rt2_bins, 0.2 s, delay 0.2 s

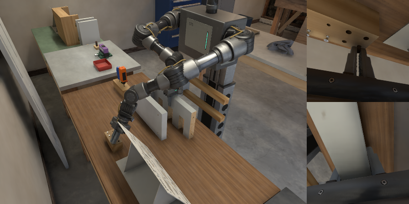R 336 63 140, 0 0 -100, 100 0 0, 35. L 753 103 74, 56 10 -82, -18 98 0, 6. Base. Camera 997 930 937, -42 -69 -59, -85 52 -1

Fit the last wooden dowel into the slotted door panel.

0 128 128 128 128 128 128 197 128 128 134 128 128 128 255 128 128 128
